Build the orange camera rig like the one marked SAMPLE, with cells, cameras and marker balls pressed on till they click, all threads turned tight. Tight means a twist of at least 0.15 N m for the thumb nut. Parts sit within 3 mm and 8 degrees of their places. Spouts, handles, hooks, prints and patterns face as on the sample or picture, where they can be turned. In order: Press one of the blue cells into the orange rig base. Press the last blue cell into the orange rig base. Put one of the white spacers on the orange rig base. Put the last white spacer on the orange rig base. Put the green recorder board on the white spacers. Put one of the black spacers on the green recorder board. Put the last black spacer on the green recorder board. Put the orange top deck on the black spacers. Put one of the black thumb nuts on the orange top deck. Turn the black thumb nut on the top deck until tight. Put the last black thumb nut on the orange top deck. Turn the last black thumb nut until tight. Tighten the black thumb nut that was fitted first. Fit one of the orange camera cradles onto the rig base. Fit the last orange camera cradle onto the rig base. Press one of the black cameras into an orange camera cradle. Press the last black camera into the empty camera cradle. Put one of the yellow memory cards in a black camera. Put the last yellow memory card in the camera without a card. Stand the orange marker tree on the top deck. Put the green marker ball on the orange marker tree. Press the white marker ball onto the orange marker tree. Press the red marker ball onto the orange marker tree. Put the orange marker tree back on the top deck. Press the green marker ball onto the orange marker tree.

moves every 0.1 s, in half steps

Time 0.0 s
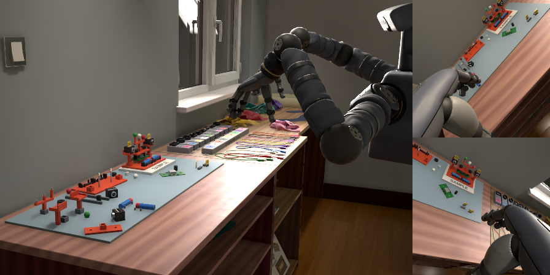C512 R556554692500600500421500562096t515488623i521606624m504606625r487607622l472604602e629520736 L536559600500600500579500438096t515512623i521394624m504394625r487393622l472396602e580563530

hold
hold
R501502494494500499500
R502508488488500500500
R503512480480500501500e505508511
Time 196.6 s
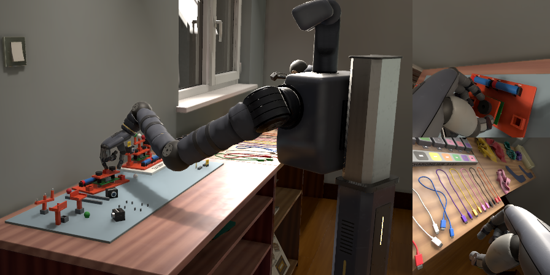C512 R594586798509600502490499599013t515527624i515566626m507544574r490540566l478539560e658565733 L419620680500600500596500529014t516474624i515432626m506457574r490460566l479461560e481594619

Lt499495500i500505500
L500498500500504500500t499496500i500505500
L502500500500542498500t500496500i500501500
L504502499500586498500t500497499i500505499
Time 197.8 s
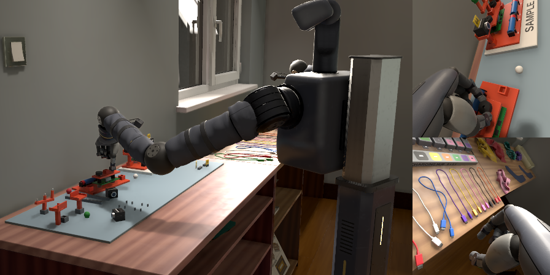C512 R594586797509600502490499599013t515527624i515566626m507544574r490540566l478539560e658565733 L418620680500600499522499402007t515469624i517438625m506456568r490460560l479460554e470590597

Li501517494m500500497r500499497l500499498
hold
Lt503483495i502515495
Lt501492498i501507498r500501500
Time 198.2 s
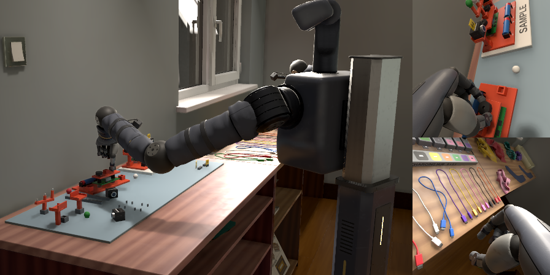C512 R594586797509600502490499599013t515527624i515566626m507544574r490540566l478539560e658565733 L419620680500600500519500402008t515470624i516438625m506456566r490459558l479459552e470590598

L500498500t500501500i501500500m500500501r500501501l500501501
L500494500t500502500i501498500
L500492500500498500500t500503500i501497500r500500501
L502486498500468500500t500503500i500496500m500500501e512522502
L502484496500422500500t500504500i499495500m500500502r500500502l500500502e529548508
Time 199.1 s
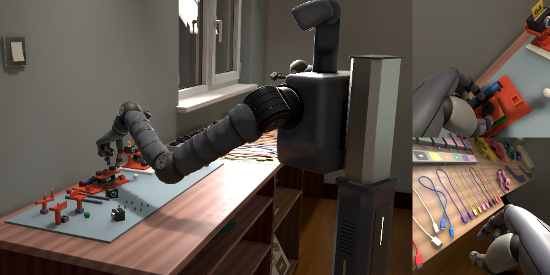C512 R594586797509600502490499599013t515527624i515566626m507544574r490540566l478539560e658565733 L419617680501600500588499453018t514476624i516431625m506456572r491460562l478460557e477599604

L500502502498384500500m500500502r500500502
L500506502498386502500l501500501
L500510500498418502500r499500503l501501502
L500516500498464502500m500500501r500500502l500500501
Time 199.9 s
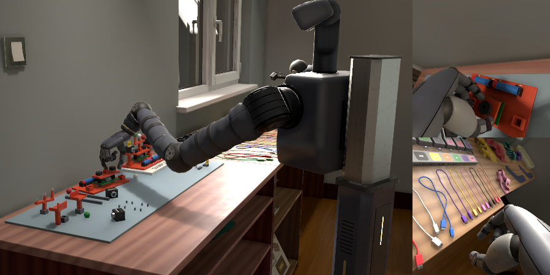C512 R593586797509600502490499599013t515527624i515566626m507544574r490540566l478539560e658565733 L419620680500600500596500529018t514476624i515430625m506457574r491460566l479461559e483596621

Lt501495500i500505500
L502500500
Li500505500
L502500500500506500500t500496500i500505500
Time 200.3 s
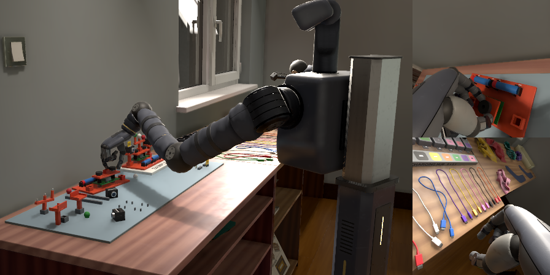C512 R594586797509600502490499599013t515527624i515566626m507544574r490540566l478539560e658565733 L419620680500600500596500529012t515472624i515434626m506457574r491460566l479461560e483596621

L502500500500546500500t500496500i500501500
L502500498500588500500e480528421
L501500496500610500500t500496500
L500500498500614500500t500495499i501510498m500500499
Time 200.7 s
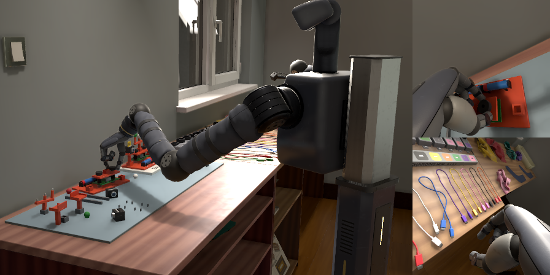C512 R594586798509600502490499599013t515527624i515566626m507544574r490540566l478539560e658565733 L419620680500600499599500487009t515469624i515433626m506457574r491460566l479461560e480600608

L500500500500614498500t500489496i502517495m500500497r500500498l501499498
L498500500500614498500t501483494i503522493r500500497
L498500500502612498500m500500497l501500497
L498500502504606499500m500500497r500500497l500500497
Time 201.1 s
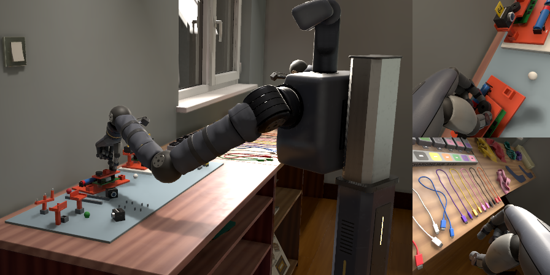C512 R594586798509600502490499599013t515527624i515566626m507544574r490540566l478539560e658565733 L419620680500600498548499412007t515468624i515437626m506457571r491460563l479461557e474596598

L498498502504570501500m500500497r500500497e479464505
Lm500500497l500500498
L500498502500504500500i503518494m500500497r499500497l500499498
hold
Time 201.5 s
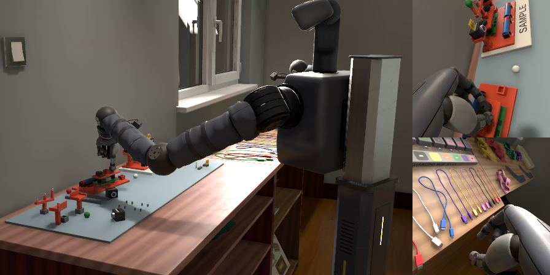C512 R594586798509600502490499599013t515527624i515566626m507544574r490540566l478539560e658564733 L419620680499600500519500402007t516469624i515438625m506456568r491460561l479461555e471591599

Lm500500497r500499497l500499498
Lt501484495i503514495
Lt500494499i501505499m500500499r500500501l501500500
Lt500501500i500499500m500500502l500500501
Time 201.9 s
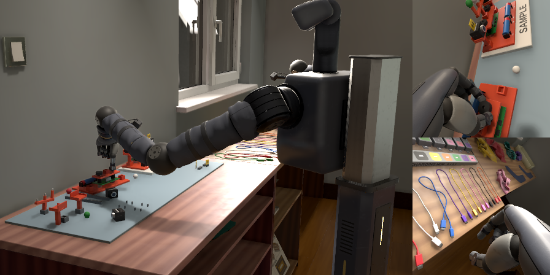C512 R594586797509600502490499599013t515527624i515566626m507544574r490540566l478539560e658564733 L419620680500600500519500402008t516470624i516437626m507456565r491460558l479459553e471591599

L502494500t500502500i499498500
L502490500500496500500t500503500i499497500
L500486498500460500500t500503500i499496500e514524500
L501486496500418500500t500505500i500495500m500500502r500500502l500500502e522540499
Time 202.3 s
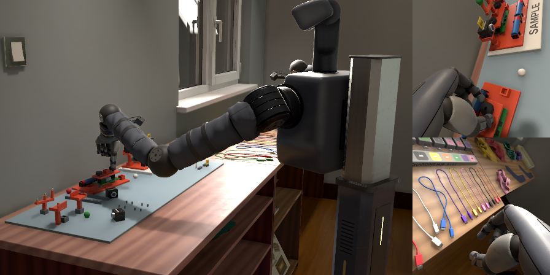C512 R594586798509600502490499599013t515527624i515566626m507544574r490540566l478539560e658564733 L419618680500600500538500407014t515474625i515433626m507456567r490460560l478459554e472593599

L504490499500394500500t500503500r500499504e525538507
L502496500500388500500m500500502r500500504e525526527
L502500502500386500500m500500502r500499503l500500502
L502502502498384500500m500500502r500500502
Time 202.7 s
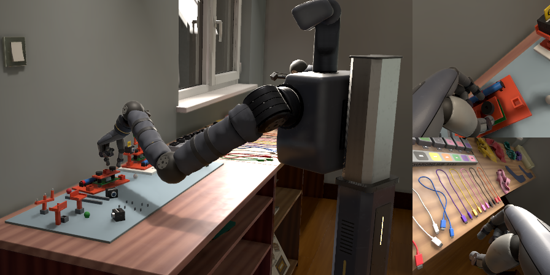C512 R594586797509600502490499599013t515527624i515566626m507544574r490540566l478539560e658564733 L419617680501600501593499464018t515476625i515430626m507456570r490460564l478460556e478599604

L500502502498384500500m500500502r500500502
L498504502498388502500m500500502l500500501
L498512500498422502500m500500502l501501503
L500516500m500500502r500500501
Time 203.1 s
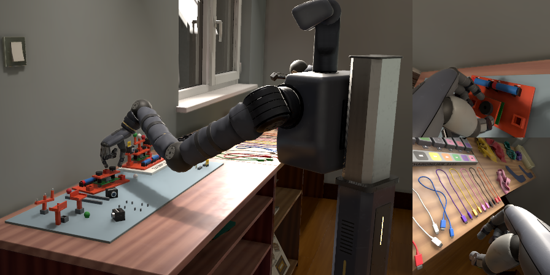C512 R594586798509600502490499599013t515527624i515566626m507544574r490540566l478539560e658564733 L419618681500600500596500528018t515476625i515430626m507457572r490460566l478460559e483595621

L501514496m499500502l501501501
hold
hold
L500500502m500500501
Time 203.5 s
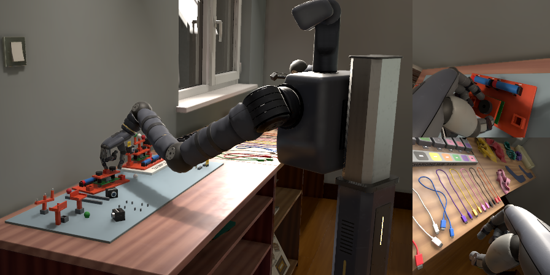C512 R594586797509600502490499599013t515527624i515566626m507544574r490540566l478539560e658564733 L419620680500600500596500528018t515476625i515430626m506457573r490460566l479461559e483596621

hold
L500500500500498500500t500496500i500504500
Lt500494500i500506500
Lt500494500i500507500
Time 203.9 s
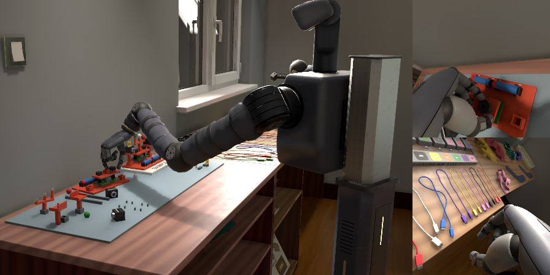C512 R594586797509600502490499599013t515527624i515566626m507544574r490540566l478539560e658564733 L419620680500600500596500529014t515473625i515433626m506457574r490460566l479461559e483595621

Lt500495500i500507500
L500500500500504500500t500495500i500502500
L500500500500538500500t500498499i501505499
L502502500500582500500t500491497i501512496m500500499r500500499l500500499e481530427
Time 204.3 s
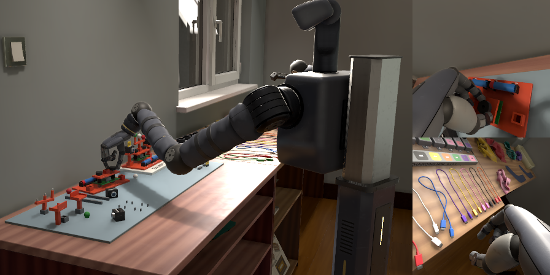C512 R594586798509600502490499599013t515527624i515566626m507544574r490540566l478539560e658564733 L419620681500600500599500511009t515469625i515435626m506457574r490460566l479461559e483597619

L502502498500608500500t501485495i503519494m500500497r500500497l500500497
L502500496500614500500t502482494i504522492
L500500498500614500500m500500497r500500497
L500500498500614498500m500500497r500500497l501499498
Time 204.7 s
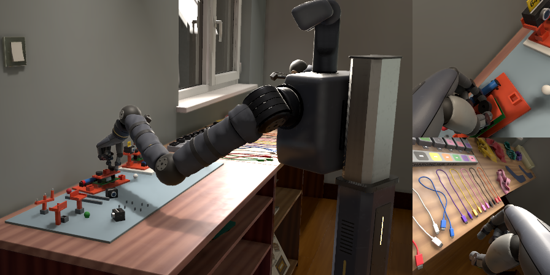C512 R594586797509600502490499599013t515527624i515566626m507544574r490540566l478539560e658565733 L419620680499600498575499434007t515468624i517437626m506457571r490460563l479461556e477600602

L498500500502612498500i502520493m500500497r500500497l501499498
L498500502502608498500m500500497r500500497l501499498
L498498502502578500500t502482494m500500497r500500497l500500498
L498498502502534500500
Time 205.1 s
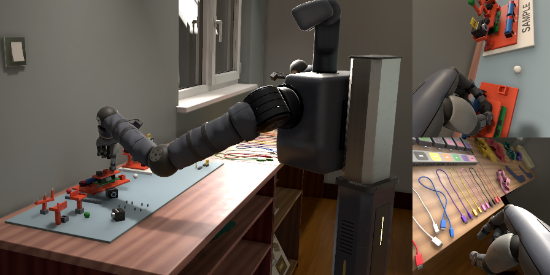C512 R594586798509600502490499599013t515527624i515566626m507544574r490540566l478539560e658565733 L419620680499600500520500402007t517470624i516438626m506456567r491460559l479460554e472593600

Lm500500497r500499497l500500498
hold
hold
Lt500481493m500499498r499499499l500499499
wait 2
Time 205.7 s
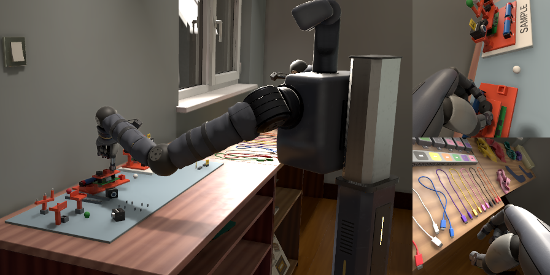C512 R594586798509600502490499599013t515527624i515566626m507544574r490540566l478539560e658565733 L419620680500600500519500402008t517469624i516438626m506455563r490459556l478459551e472592600

L498498498500502500500t500481494m500499499r500498499l500499499
hold
hold
hold
L500498500t500487496i501512496
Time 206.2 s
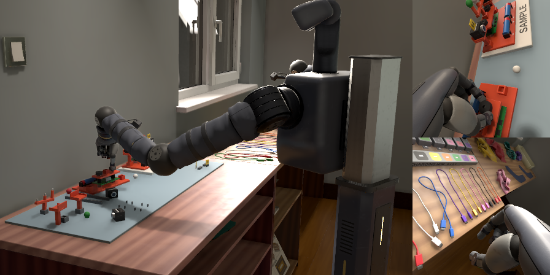C512 R594586798509600502490499599013t515527624i515566626m507544574r490540566l478539560e658565733 L418620680500600500519500402008t517469624i516438626m506455563r490457556l478458551e472592600

L500496500t500497499i500503499
L502492500t500501500i500499500
L502490500500492500500t500503500i500498500
L502486500500456500500t500503500i500497500e516526502
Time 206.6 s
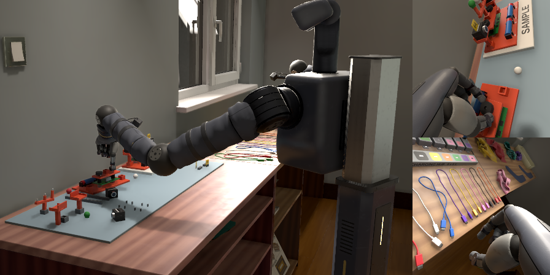C512 R593586798509600502490499599013t515527624i515566626m507544574r490540566l478539560e658565733 L418618680500600500524500403012t516472624i516435626m506455563r490457556l478458551e472592600

L502484496500416500500t500505500i500495500m500500501r500501501l500501501e528542504
L504490499500394500500i500495500m500501505r500502504l500502504
L502496500500386500500t499503500m500501506l501503504
L502502502500384500500m500500506r500501507l501502505
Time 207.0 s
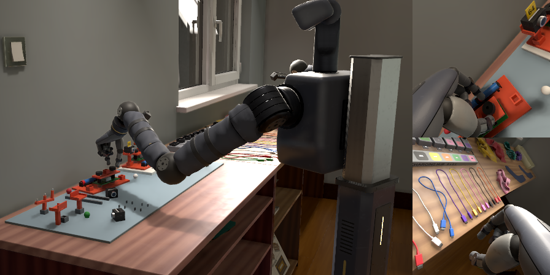C512 R594586797509600502490499599013t515527624i515566626m507544574r490540566l478539560e658564733 L419616680500600500579500438018t516476624i516430626m506456567r490459559l478460554e478599603

L500502502500384500500i499500500m500500506r500501505
L500504502498384500500m500500502r500501504
L500506502498390500500m500500502r500500502l500500502
L500512500498426502500m500500502r500500502
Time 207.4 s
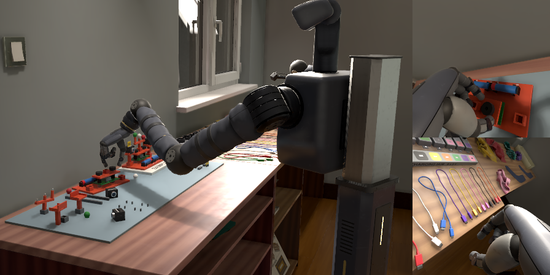C512 R594586798509600502490499599013t515527624i515566626m507544574r490540566l478539560e658564733 L419617680501600501599499516019t516476624i515430626m506456571r490460564l479461557e483597619

L500518500l500500502
L500514498
L500506498498500500500m500500501r500500501
Lm500501501
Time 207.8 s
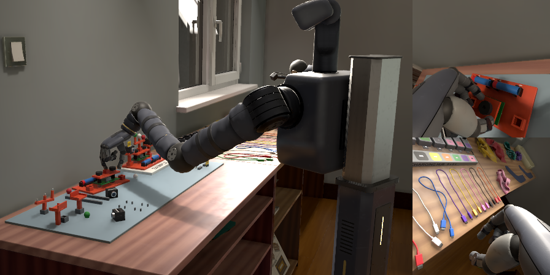C512 R594586797509600502490499599013t515527624i515566626m507544574r490540566l478539560e658564733 L419620680500600500596500529018t516476624i515430626m506456573r490460566l478461559e484596622

hold
hold
hold
Lt499495500i500507500
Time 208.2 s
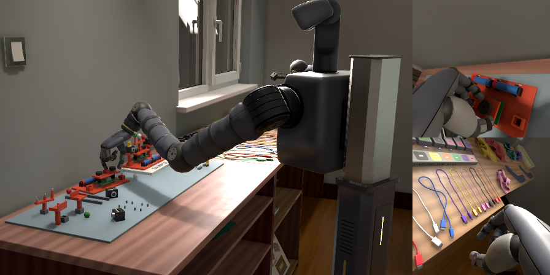C512 R594586797509600502490499599013t515527624i515566626m507544574r490540566l478539560e658564733 L419620680500600500596500529018t515476624i515430626m506457574r490460566l478461559e484596622

hold
Li501507499
L500500500500508500500t500496500i500505499
L500500498502546500500t500496500i500502499
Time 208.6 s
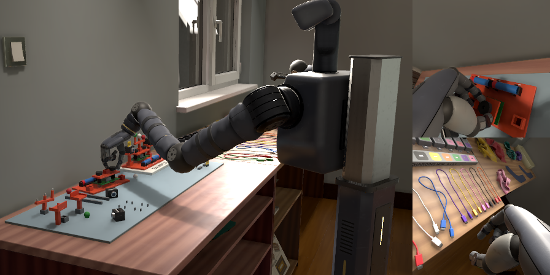C512 R594586798509600502490499599013t515527624i515566626m507544574r490540566l478539560e658564733 L419620680500600499596500527010t515471624i515436626m506457574r490460566l478461559e484596622

L502500498502588500500t500499500e482534421
L502500496500610500500t500495499i501508498r500500499
L500500498500614500500t501489496i503516495m500500497r500500497l501499498
L500500498500614498500t501483494i503521493
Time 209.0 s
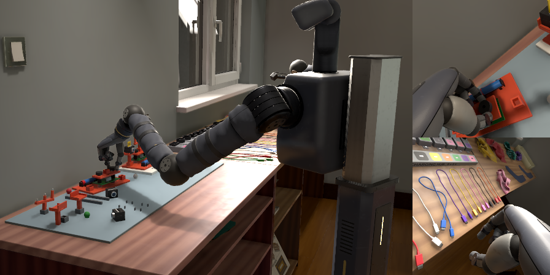C512 R593586797509600502490499599013t515527624i515566626m507544574r490540566l478539560e658564733 L419620680500600499585499448008t515470624i515437625m507457572r490460564l479461558e480601606

L498500498502614498500m500500497r500500497l501499497
L498498500502612498500m500500497r500500497
L496498501502606500500m500500497r500500497l500500498
L496498501502570500500i503518494m500500497r500500497l500500498
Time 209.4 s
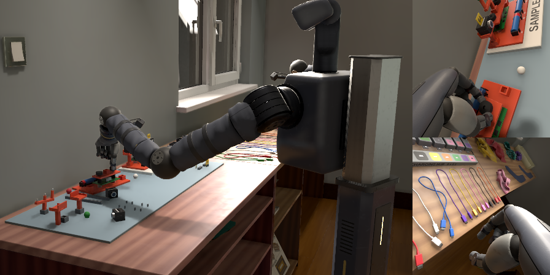C512 R594586797509600502490499599013t515527624i515566626m507544574r490540566l478539560e658564733 L418620680500600499524499403008t516470624i515438625m507457569r490460561l479460555e474595601

L498498500502528500500t501482494m500500497r500500497l500500498
L500498500
Lm500500497r500499497l500499498
Lt500486496i502514495r500499498
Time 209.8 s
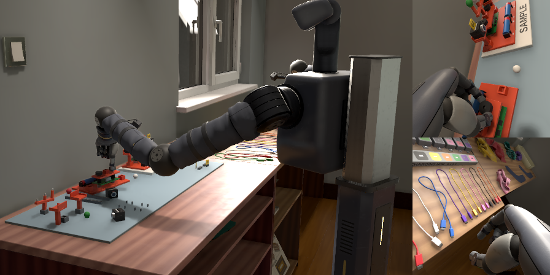C512 R594586798509600502490499599013t515527624i515566626m507544574r490540566l478539560e658564733 L418620680500600500519500402008t516470624i515438625m507456566r491459558l479459553e473593602

L500498500t500495499i501506499m500500499r499500500l501500500
L502496500t500501500i500499500m500500502r500501502l500501501
L502494500t500502500i500498500
L502490498500496500500t500503500i500497500
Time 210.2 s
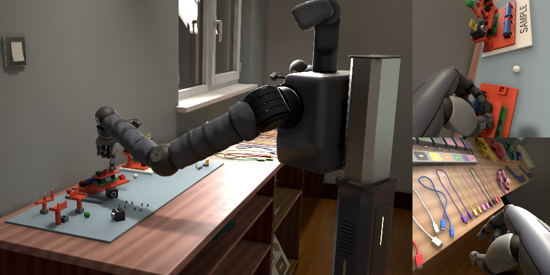C512 R593586798509600502490499599013t515527624i515566626m507544574r490540566l478539560e658564733 L418619680500600500519500402011t515472624i515436625m507457567r491460559l478460553e473593602

L502486498500460500500t500504500i500496500
L502486496498418498500i500495500m500500502r500500502l500500502
L502490498500396500500m500500505r500499504l501501504
L502494500500388500500r500500504
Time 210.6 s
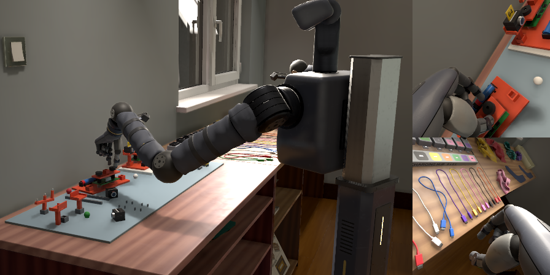C512 R594586797509600502490499599013t515527624i515566626m507544574r490540566l478539560e658564733 L419617680500600500563500422017t515476624i515431625m507457569r491460561l478460555e475597600

L504500502500386500500m499500505r499499503l500500504
L501502504500384500500m499500502r499500502l500500502
L500504502498384500500m500500502r500500502l500500502
L498506502498388500500r500500502
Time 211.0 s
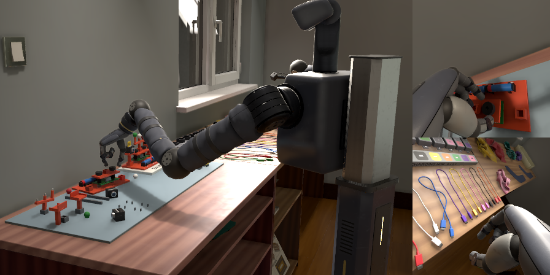C512 R594586798509600502490499599013t515527624i515566626m507544574r490540566l478539560e658564733 L419617680501600501600499505017t515476624i515430625m506457573r490460565l479461559e481598613

L500512502498424502500
L502516500498468502500
L500514498498492500500
hold
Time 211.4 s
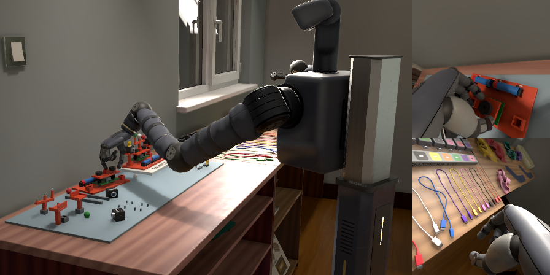C512 R594586797509600502490499599013t515527624i515566626m507544574r490540566l478539560e658564733 L418620680500600500596500530017t515476624i515430625m507457574r490460566l479461560e483596621

hold
hold
hold
Lt500498500i500503500
L500500498t500495500i500505500
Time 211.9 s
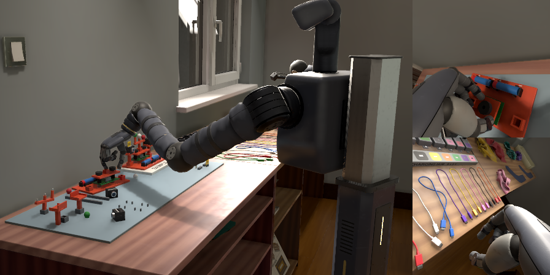C512 R594586798509600502490499599013t515527624i515566626m507544574r490540566l478539560e658564733 L419620680500600500596500529017t515476624i515431626m507457574r490460566l479461560e483595622

Li500505500
L500502500500508500500t500496500i500505500
L502502500500550500500t500496500i500505500
L502502498500594500500i500501500
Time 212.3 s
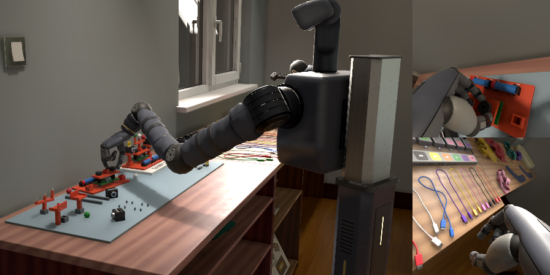C512 R594586798509600502490499599013t515527624i515566626m507544574r490540566l478539560e658564733 L419620680500600500599500515010t515471624i515435626m507457574r490460566l479461560e483598618

L502502496500618500500t500496500
L501502496500622498500t500495499i501509498r500500499
L498500498500620498500t500489497i502517495m500500497r500500497l500500498
L498500498502616498500t501484494i504523492l501500497
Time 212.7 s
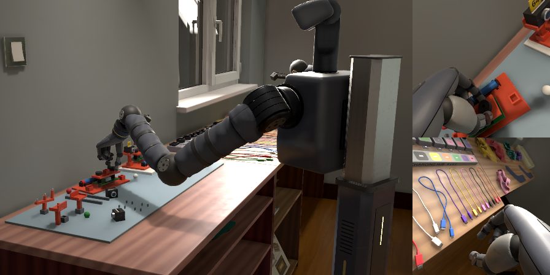C512 R594586797509600502490499599013t515527624i515566626m507544574r490540566l478539560e658564733 L419620680500600499582499443008t516468624i515435626m507457574r490460566l479461560e478600602

L498500498502612498500m500500497r500500497
L498500500502608500500t501483494i504522492m500500497r500500497l501499497e465446504
L498500502502580500500m500500497
L498498502502536498500t501482494i502520493m500500497r500500497l500500498
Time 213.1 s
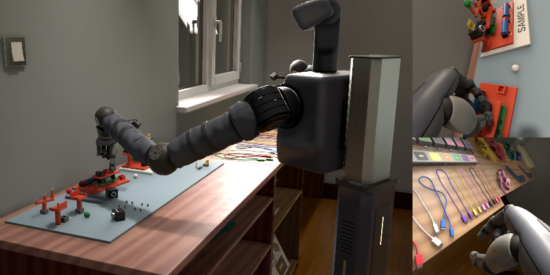C512 R594586797509600502490499599013t515527624i515566626m507544574r490540566l478539560e658564733 L418620680499600499517499401007t516469624i517438626m507456570r490460562l479460556e472591601

Lm500500497r500500497l500500498
hold
L500500500500500500500i502518494m500500498l500500498
Lt500491498i501509498l501500500
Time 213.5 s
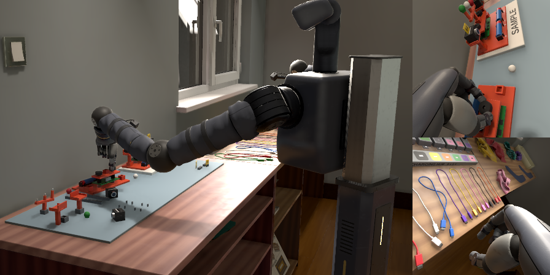C512 R594586797509600502490499599013t515527624i515566626m507544574r490540566l478539560e658564733 L418620680500600500508500400007t516470624i516438626m507456566r490460559l479460553e471590602

L500498500t500501500i501500500m500500501r500500501l500500501
L500496500t500502500i500499500
L500492500t500503500i500497500
L502488498500470500500t500503500i500497500e512524500
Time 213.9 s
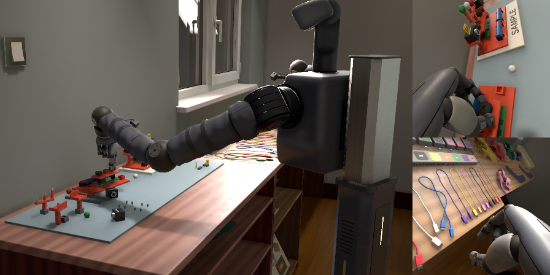C512 R594586798509600502490499599013t515527624i515566626m507544574r490540566l478539560e658564733 L418620680500600500508500400011t516472625i516436626m507456567r490460559l478460554e471590602

L502484496500426500500t500505500i500494500m500500502r500500502l500500502e534556502
L504490497500394500500t500503500m500501503e540562505
L502494498500380500500i499497499m499500505e536544519
L502498500500378500500m499500505r500500502l500500502
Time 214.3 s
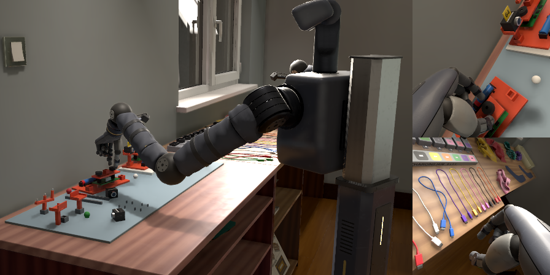C512 R594586797509600502490499599013t515527624i515566626m507544574r490540566l478539560e658565733 L419617680501600500569500428017t516476624i516430626m507457570r490460561l478460556e478600603

L502500502500378500500r500500502
L499502504498378500500r500500502
L498504504498378502500r500500502l501500502
L500508502498404502500r500500502e511462570
